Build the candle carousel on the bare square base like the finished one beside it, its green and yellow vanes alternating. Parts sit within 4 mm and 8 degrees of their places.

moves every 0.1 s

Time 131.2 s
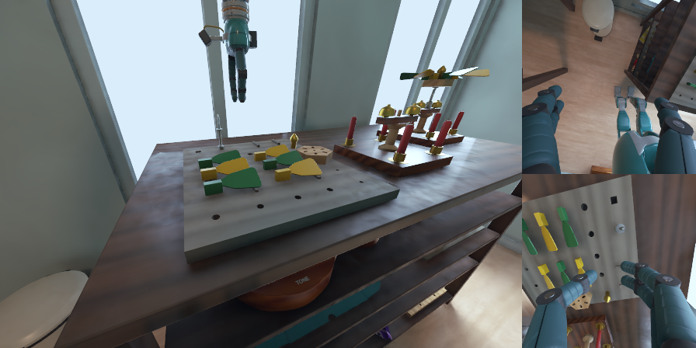C524 R485503375501600499473501596033t500474646i512524647m488525647e551453338 L398468270499600501582500557126t500575645i512426647m488426647e379443207 E465525

R450510505501488501500
R464515504500492501500
R480517503500495501500
R493512502
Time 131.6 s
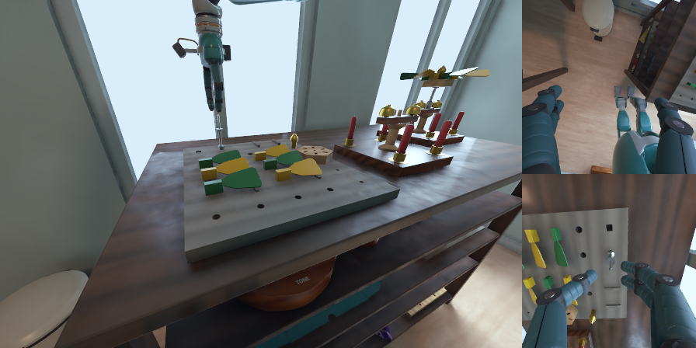C524 R471509377501600499462501592033t500474646i512524647m488525647e534457336 L398468270499600501582500557126t500575645i512426647m488426647e379444207 E465525

R499504500
hold
hold
hold
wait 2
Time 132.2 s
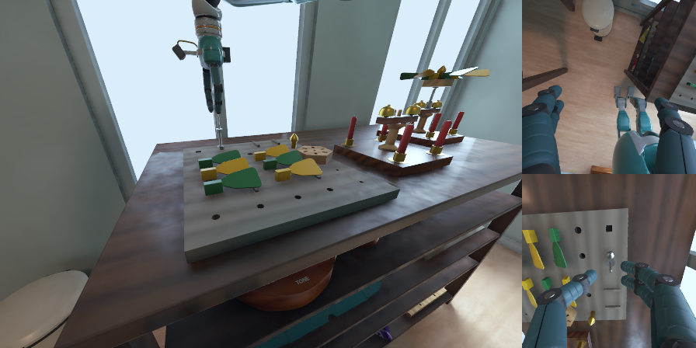C524 R471509377500600500462500593033t500474646i512524647m488525647e534457336 L398468270499600501582500557126t500575645i512426647m488426647e379443207 E465525

R500508500t500505500i500495500m500495500
R501517501
R501524501t500506500i500495500m500494500
R501525501t500506500i500495500m500494500
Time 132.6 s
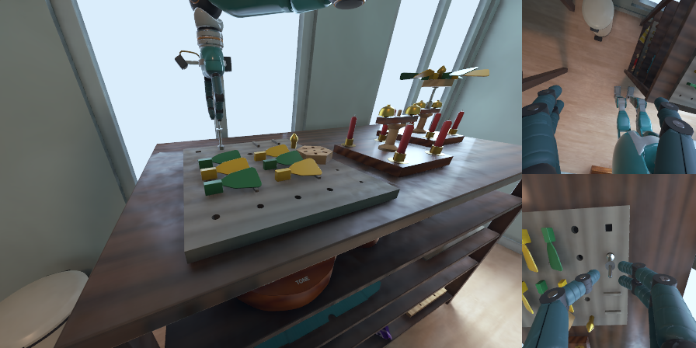C524 R471515377500600500462501593024t500479646i512520647m488520647e534461337 L398468270499600501582500557126t500575645i512426647m488426647e379444207 E465525

R500521500t500505500i500495500m500494500
R500514499t500505500i500495500m500494500
R500506499t500505500i500495500m500494500
R500502500t500505500i500495500m500494500
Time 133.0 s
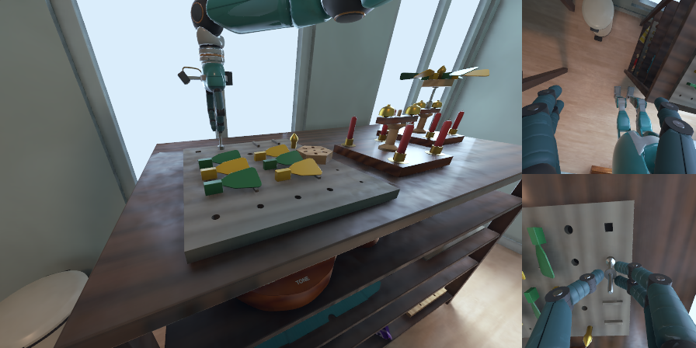C524 R472522377500600500462500593013t500485646i512515647m488514647e535464337 L398468270499600501582500557126t500575645i512426647m488426647e379443207 E465525

Rt500503500i500495500m500499500
Rt500500499i500495500
Rt500503499i500499500m500496499
Rt500506498i500497499m500493498
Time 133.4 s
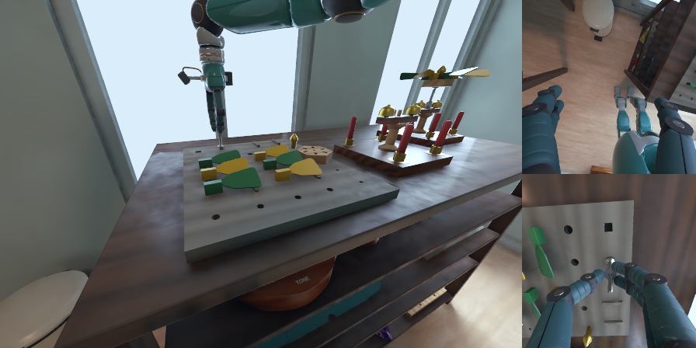C524 R471522377500600500462500593010t500485646i512511647m488514647e535464337 L398468270499600501582500557126t500575645i512426647m488426647e379444207 E465525

Rt500509497i500497498m500492497
Ri500496498
hold
hold
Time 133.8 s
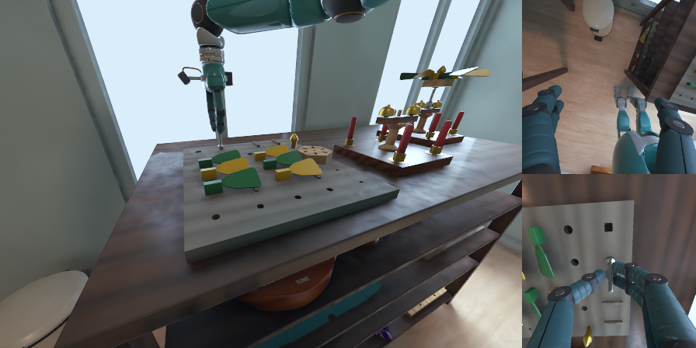C524 R471522377500600500462500593008t500487646i512512647m488512647e535464337 L398468270499600501582500557126t500575645i512426647m488426647e379444207 E465525

R500493500i500495498
R502484500e503489500
R512475500e514483502
R524471499t500508497
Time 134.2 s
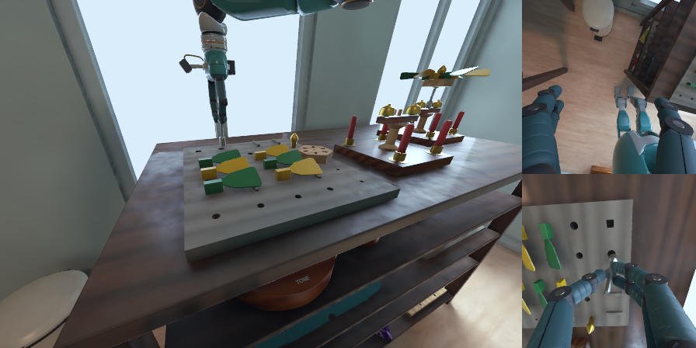C524 R475514377500600500462500593003t500490645i512510646m488510646e537460337 L397468270499600501582500557126t500575645i512426647m488426647e379443207 E465525

R537473498t500509497i500495498m500492498
R546478498t500505498i500496499m500495499
R550484498i500497499
R550485497t500498503i500501502m500500502
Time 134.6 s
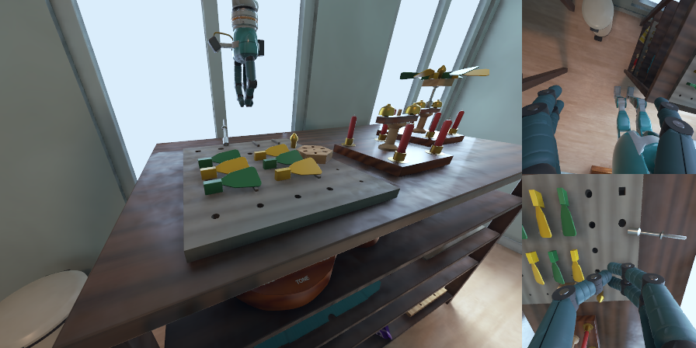C524 R494505376500600500462500593000t500495643i512506645m488505645e556455338 L397467270499600501582500557126t500575645i512426647m488426647e379443207 E465525

R551486497t500499503i500499502m500499502
R544488497t500500502
R525494499i500499500m500499500
Rt500505498i500496498m500495498
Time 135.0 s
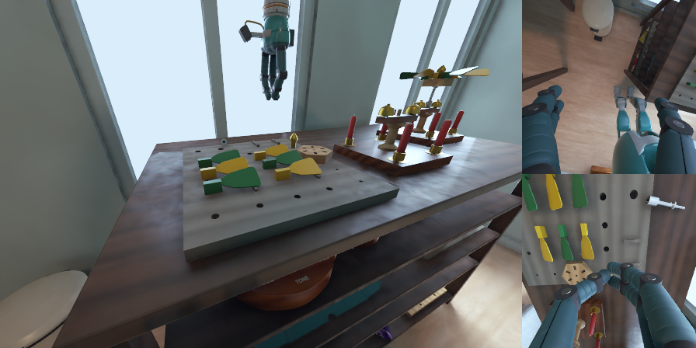C524 R509501375500600500462500593000t500494645i512506647m488505647e572452335 L397467270499600501582500557126t500575645i512426647m488426647e379443207 E465525

R499500500t500508496i500494497m500493497
Rt500508496i500494497m500493497
Rt500502499i500499500m500498499
hold
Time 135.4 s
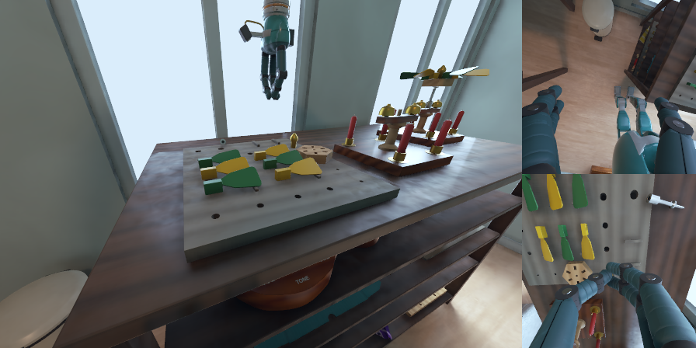C524 R509501375500600500462500593000t500496645i512504646m488504646e572452335 L398467270499600501582500557126t500575645i512426647m488426647e379443207 E465525

R500499500t500501500
R499493500t500496500i500504500m500504500
R497487501500498500500t500486501i500513501m500514501
R485491505500491500500t500479501i500515500m500514500
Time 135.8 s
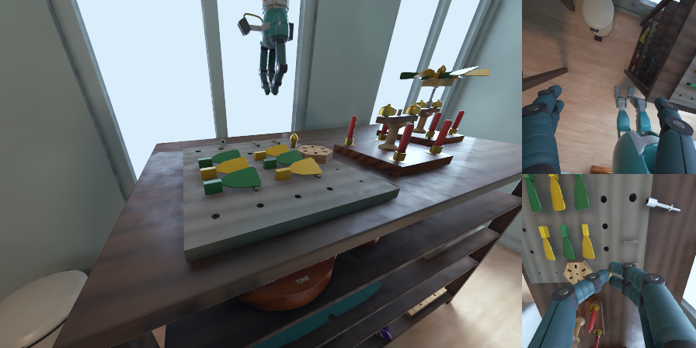C524 R508498375500600500460500592005t500488645i512511646m488510647e571451335 L398467270499600501582500557126t500575645i512426647m488426647e379443207 E465525

R474499509500483500500i500518500m500519500
R470507511500477500500t500489500i500512500m500513500
R473511510500475500500
R476513508500474501500
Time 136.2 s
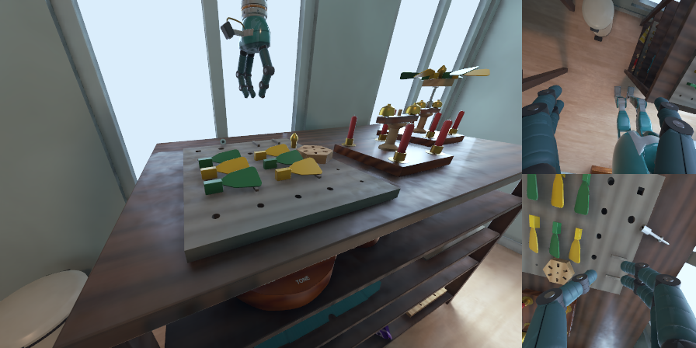C524 R496501379500600499431501573034t500474646i512525646m488525647e558454338 L398467270499600501582500557126t500575645i512426647m488426647e379443207 E465525

R477513508501474501500
R478513508501474501500
R478513508500475500500
R478514508500475500500
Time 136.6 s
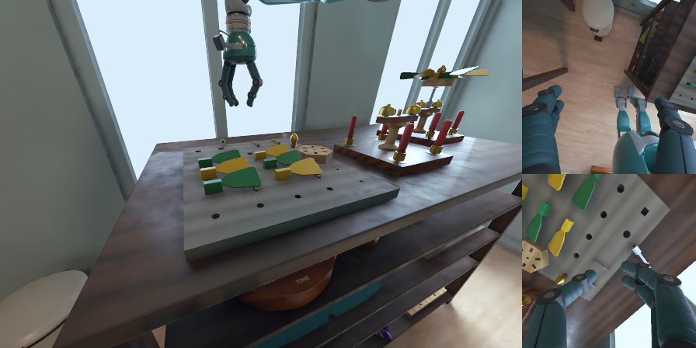C524 R486506383500600499409501542035t500474646i512525647m488526647e547457338 L397467270499600501582500557126t500575645i512426647m488426647e379443207 E465525

R478514508501474500500e473504497
R479515507501474501500e474504497
R478516507500474501500
R477519508500474501500
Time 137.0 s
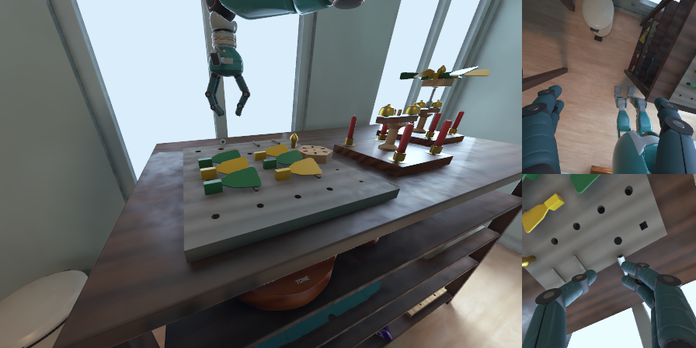C524 R477513386500600499400500504035t500474646i512525647m488526647e534460337 L398467270499600501582500557126t500575645i512426647m488426647e379443207 E465525

R478521508501476500500
R484522506501482500500
R490520504501489500500
R496513502
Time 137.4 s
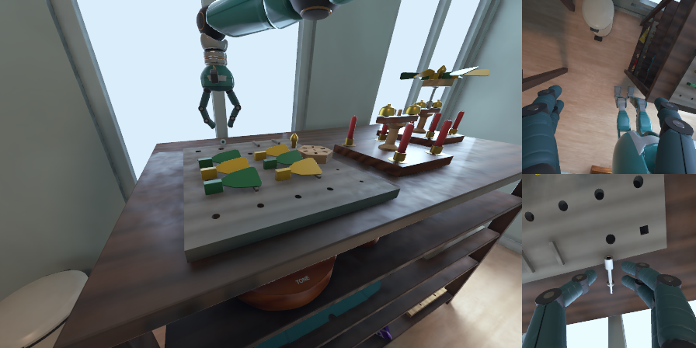C524 R471522388500600500402500481035t500474646i512525647m488526647e521464333 L398468270499600501582500557126t500575645i512426647m488426647e379443207 E465525

hold
R500500500500500501500
hold
R500500500500500500500
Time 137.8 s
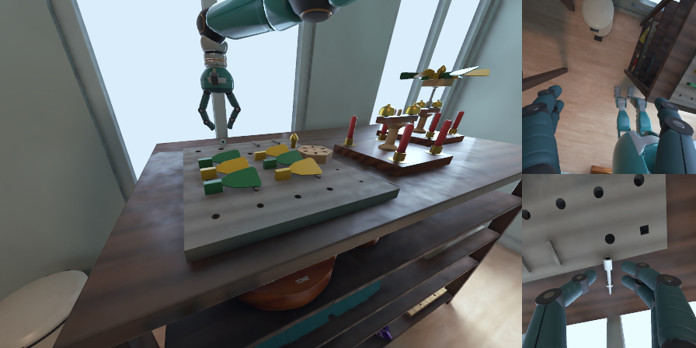C524 R471523388500600500402500481035t500474646i512525647m488526647e521465333 L398467270499600501582500557126t500575645i512426647m488426647e379443207 E465525

hold
hold
hold
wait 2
R501507501
